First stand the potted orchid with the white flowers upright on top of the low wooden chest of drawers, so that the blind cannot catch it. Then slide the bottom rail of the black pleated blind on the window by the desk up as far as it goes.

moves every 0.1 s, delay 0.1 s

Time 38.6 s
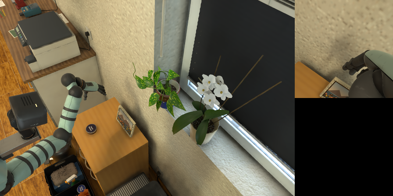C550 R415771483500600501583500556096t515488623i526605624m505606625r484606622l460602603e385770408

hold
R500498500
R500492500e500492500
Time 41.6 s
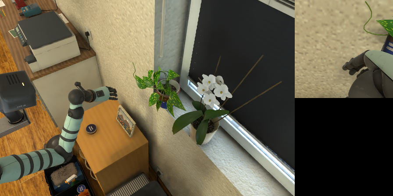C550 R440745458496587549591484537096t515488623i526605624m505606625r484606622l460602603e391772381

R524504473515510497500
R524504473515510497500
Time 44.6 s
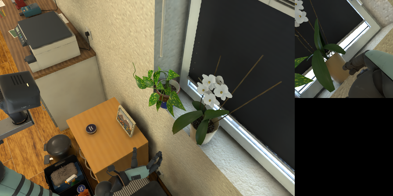C550 R502733366531511595595486471096t515488623i526605624m505606625r484606622l460602603e403784319

B538464500
B543460500
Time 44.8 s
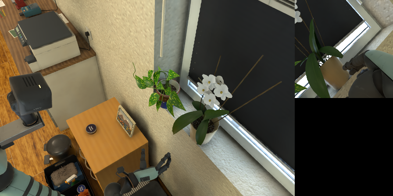C550 R512733364531511595595486471096t515488623i526605624m505606625r484606622l460602603e412784318

B545458501
B543459501
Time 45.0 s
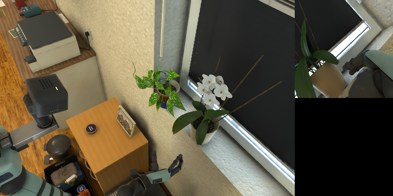C550 R525733362531511595595486471096t515488623i526605624m505606625r484606622l460602603e425784316

B540462500
B535467500
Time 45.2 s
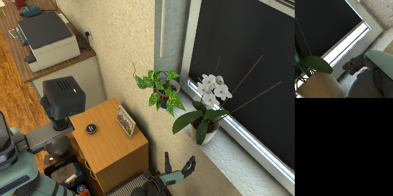C550 R538733360530511595595486471096t515488623i526605624m505606625r484606622l460602603e438784313

B528473500
B519482500
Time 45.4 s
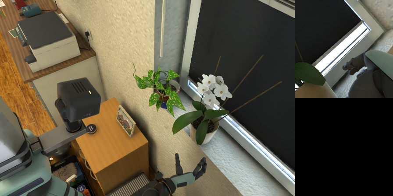C550 R549733358530511595595486471096t515488623i526605624m505606625r484606622l460602603e449784312

B510491500
hold
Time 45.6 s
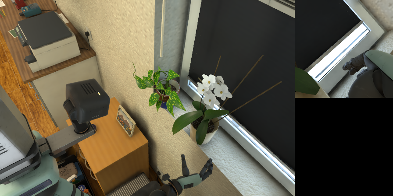C550 R554733357530511595595486471096t515488623i526605624m505606625r484606622l460602603e456784311

hold
hold
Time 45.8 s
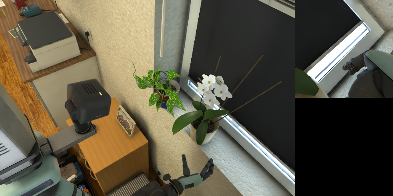C550 R554733358530511595595486471096t515488623i526605624m505606625r484606622l460602603e457784310

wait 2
Rt500499500i500502499
Rt500492497i501510495m500506497r500503499l500501500
Rt500483491i502518489m500516490r499510495l499506496
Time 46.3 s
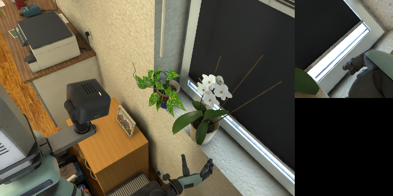C550 R553733358530511595595486471096t515488623i526606624m505606625r484606622l460602603e456784311

Rt500478486i503524483m500519487r498519488l497514490
Rt500481486i502520484m500518486r498519486l495521482
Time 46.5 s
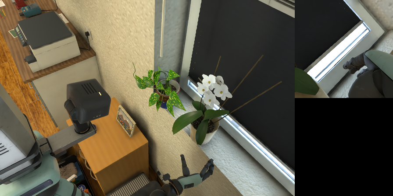C550 R554733358530511595595486471096t515481620i527613621m505612622r484610620l460602603e456784311

Ri501512488m500511490r498517485
Rm500508493
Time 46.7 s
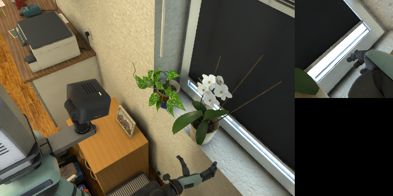C550 R554733358530511595595486471096t515466610i528627610m505625613r482623612l458613595e456784311

Ri500501498m500505496
Rl499504495
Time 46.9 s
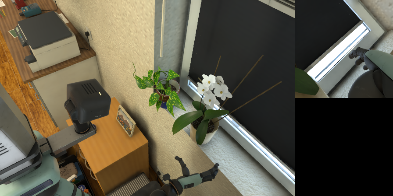C550 R554733358530511595595486471096t515462607i529632605m505631608r481631604l456621587e456784311

R501502507m500501499
R502505519l499503496
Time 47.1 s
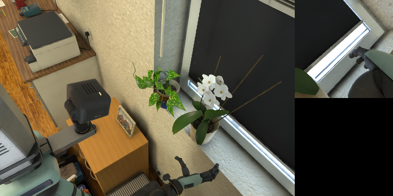C550 R554733358530511595595486471096t515462607i529632604m505633606r481633602l456622586e456784311

R504506529
R506505532
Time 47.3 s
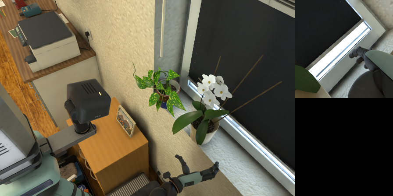C550 R554734361530511595595486471096t515462607i529632604m505633605r481633602l455625582e456785313

R508504535
R509502537
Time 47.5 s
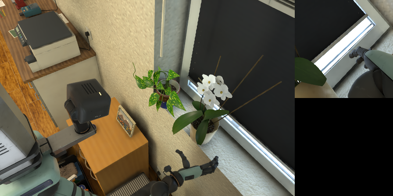C550 R556735368530511595595486471096t515462607i529632604m505633605r481633602l455625582e456785317

R509500535
R509500530
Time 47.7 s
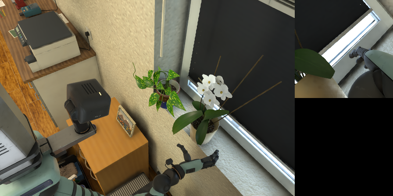C550 R558736376530511595595486472096t515462607i529632604m505633605r481633602l455625582e457785321

R507500525
R506500520
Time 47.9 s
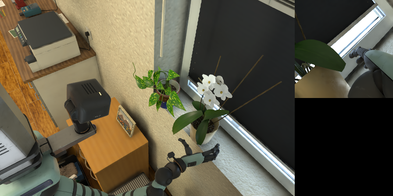C550 R560736383530511595595486472096t515462607i529632604m505633605r481633602l455625582e458784324

R505500518
R505500517
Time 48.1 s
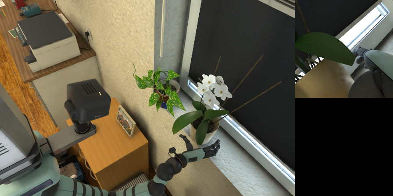C550 R562736388530511595595486471096t515462607i529632604m505633605r481633602l455625582e459783327

R505500515
R504500514
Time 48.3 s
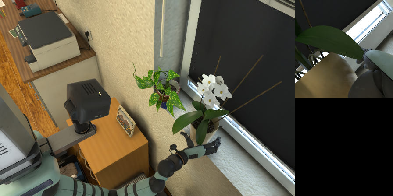C550 R563736392530511595595486471096t515462607i529632604m505633605r481633602l455625582e459783329

R502500510
hold
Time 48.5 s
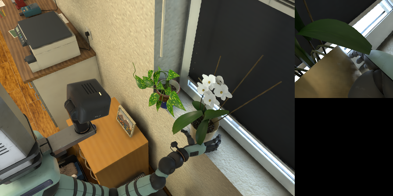C550 R564736395530511595595486471096t515462607i529632604m505633605r481633602l455625582e460782331

hold
R500500500
